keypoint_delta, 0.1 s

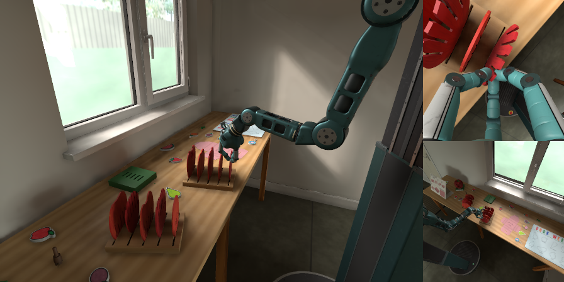R 91 456 917, 5 94 34, 99 1 -17, 3, tips 0 -11 153, 8 5 151, -8 5 151. Base. Camera 1353, 0 38 92, 100 -1 0

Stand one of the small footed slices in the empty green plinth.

R500500500495500501505500499t500522487i482488486m519487485
